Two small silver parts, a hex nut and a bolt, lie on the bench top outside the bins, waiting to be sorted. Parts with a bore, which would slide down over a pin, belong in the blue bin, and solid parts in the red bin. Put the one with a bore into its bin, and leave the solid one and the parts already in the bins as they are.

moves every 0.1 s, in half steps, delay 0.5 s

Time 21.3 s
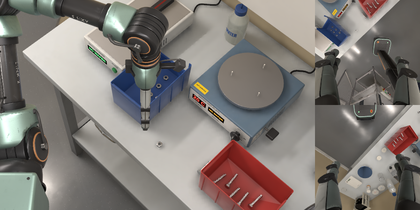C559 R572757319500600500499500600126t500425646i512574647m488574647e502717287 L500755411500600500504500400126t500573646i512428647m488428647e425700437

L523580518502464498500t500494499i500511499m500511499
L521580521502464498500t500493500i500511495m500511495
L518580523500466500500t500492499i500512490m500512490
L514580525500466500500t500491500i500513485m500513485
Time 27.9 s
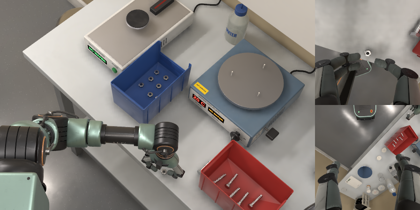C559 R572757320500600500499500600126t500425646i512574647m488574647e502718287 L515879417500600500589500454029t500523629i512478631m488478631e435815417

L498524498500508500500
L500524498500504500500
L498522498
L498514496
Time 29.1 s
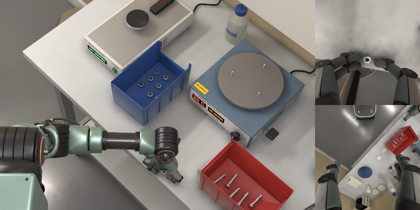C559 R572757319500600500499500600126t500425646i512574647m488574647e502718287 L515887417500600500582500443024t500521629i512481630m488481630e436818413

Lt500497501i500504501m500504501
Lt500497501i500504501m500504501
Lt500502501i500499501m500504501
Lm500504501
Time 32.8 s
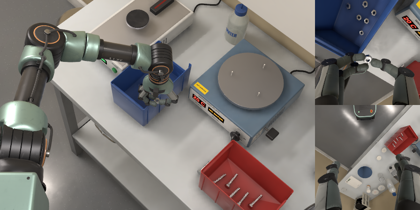C559 R572757319500600500499500600126t500425646i512574647m488574647e502717287 L507851467497600499599502484007t500515629i512488631m488496629e435762452

L487500513
hold
hold
hold
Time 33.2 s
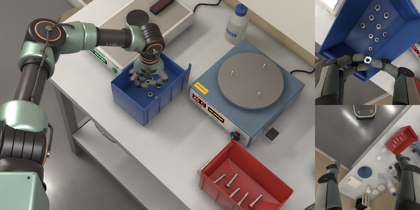C559 R572757320500600500499500600126t500425646i512574647m488574647e502717287 L500853482497600498600503495007t500515629i512487631m488496629e435763452

hold
hold
L494494496
L494494494
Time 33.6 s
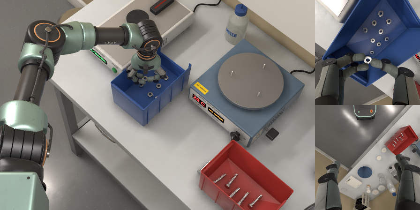C559 R572757320500600500499500600126t500425646i512574647m488574647e502717287 L499854484497600498600503496007t500515629i512487631m488496629e435764452

L494494494
L494494494500500498500
hold
L496496496
L496504494500502498500
L492516495502506498500
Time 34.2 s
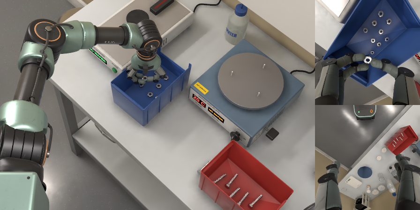C559 R572757320500600500499500600126t500425646i512574647m488574647e502717287 L499854484497600499600503496007t500515629i512487631m488496629e435762452

L487532493502512496500
L487548489502516496500
L489562489502516496500
L491570493502512498500
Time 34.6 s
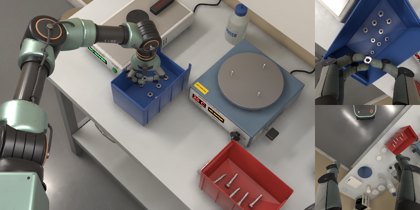C559 R572757319500600500499500600126t500425646i512574647m488574647e502717287 L499854483498600498600502496007t500515629i512487631m488496629e435761452

L494572494
L498564496
L500554496
L498540496
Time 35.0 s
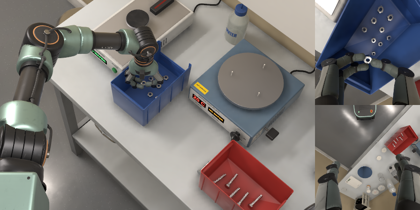C559 R572757320500600500499500600126t500425646i512574647m488574647e502717287 L497863482500600499599500486007t500515629i512487631m488496629e432772450

L496526496
L496520498
L498514498
L498506498
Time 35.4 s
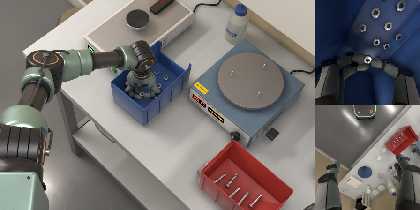C559 R572757320500600500499500600126t500425646i512574647m488574647e502717287 L497878482500600500598500482007t500515629i512487631m488496629e435789442

Lt500497500i500505497
hold
hold
hold
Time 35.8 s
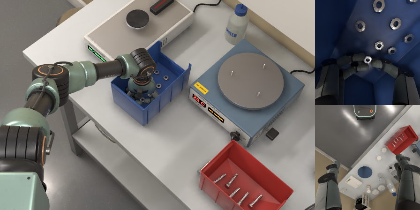C559 R572757319500600500499500600126t500425646i512574647m488574647e502717287 L497885482500600500598500482007t500515629i512487631m488496629e437793439

L498496498500502500500t500498499i500504498
Lt500499500i500501499
L498496498500500500500t500501500i500499500m500499500
Lt500502500i500498500m500498500
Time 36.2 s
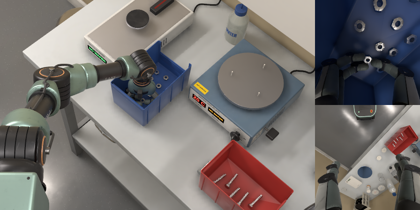C559 R572757319500600500499500600126t500425646i512574647m488574647e502717287 L497885482500600500598500483006t500515630i512487631m488496629e437794439

Lt500504500i500497500m500496500
Lt500505500i500496500m500495500
Lt500505500i500494500m500488501
Lt500502500i500497500m500489501
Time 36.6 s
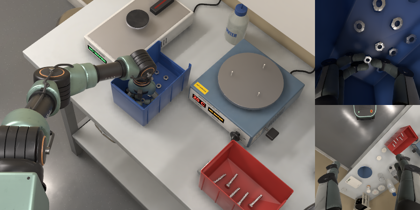C559 R572757320500600500499500600126t500425646i512574647m488574647e502717287 L497885482500600500598500482007t500515630i512487631m488496629e437794439

hold
hold
hold
hold
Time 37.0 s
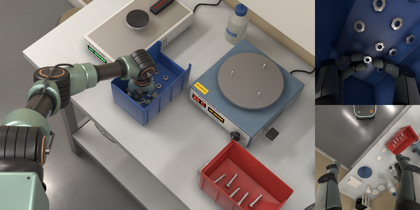C559 R572757320500600500499500600126t500425646i512574647m488574647e502717287 L497885482500600500598500482015t500519630i512483631m488492629e437794439

hold
L496494498
L496492498
L498482496
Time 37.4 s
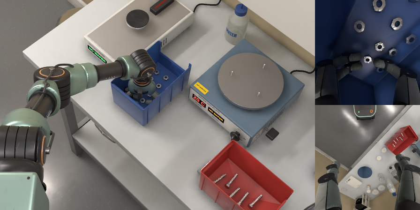C559 R572757320500600500499500600126t500425646i512574647m488574647e502717287 L497885482500600500598500482022t500520630i512481631m488482630e437794439

L498468496500498500500
L496450498
L496434500
L496418500
L496402500t500502500i500498500m500497501
L498396496495500508500t500510500i500490500m500489500
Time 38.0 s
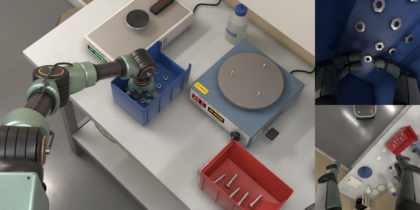C559 R572757320500600500499500600126t500425646i512574647m488574647e502717287 L497883481500600500598500482022t500520630i512481631m488482630e436791441

L500388494489500519500t500511501i500489500m500488500
L500392496487500521500
L498404500489500519500
L494430498493500515500t500502500
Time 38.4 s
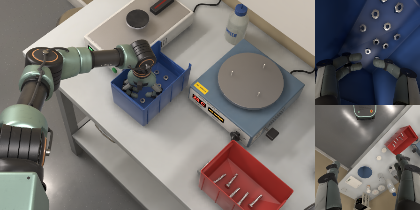C559 R572757320500600500499500600126t500425646i512574647m488574647e502717287 L497868482500600500599500483022t500520630i512481631m488482630e432772450

L492452497497500510500t500501499
L492472497t500500499
L494486496
L494494496
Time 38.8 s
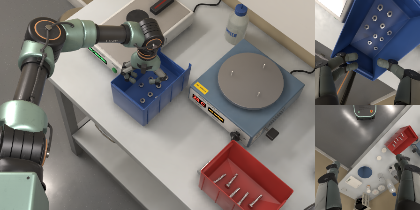C559 R572757319500600500499500600126t500425646i512574647m488574647e502717287 L498846482488599494598511482043t500531631i512471631m488470631e437760452

hold
hold
hold
hold
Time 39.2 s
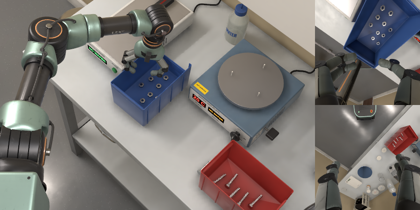C559 R572757320500600500499500600126t500425646i512574647m488574647e502717287 L497838482482598492597516482045t500532630i512470631m488469631e438760452

hold
hold
hold
hold
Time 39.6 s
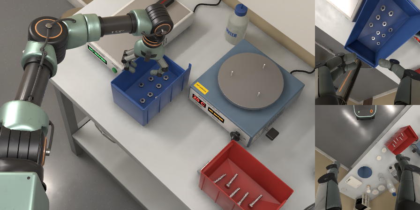C559 R572757320500600500499500600126t500425646i512574647m488574647e502717287 L497838482482598492597516482045t500532630i512470631m488469631e438760452

hold
hold
hold
hold
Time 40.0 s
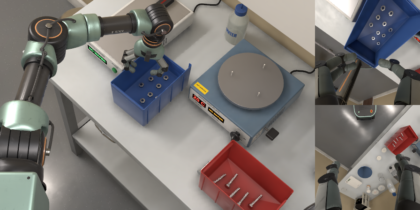C559 R572757320500600500499500600126t500425646i512574647m488574647e502717287 L497838482482598492597516482045t500532630i512470631m488469631e438760452

hold
hold
hold
hold
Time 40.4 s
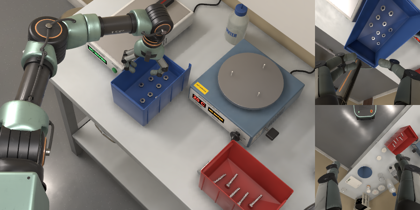C559 R572757320500600500499500600126t500425646i512574647m488574647e502717287 L497838482482598492597516482045t500532630i512470631m488469631e438760452

hold
hold
hold
hold
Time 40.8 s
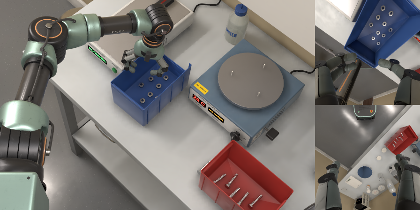C559 R572757320500600500499500600126t500425646i512574647m488574647e502717287 L497838482482598492597516482045t500532630i512470631m488469631e438760452

done
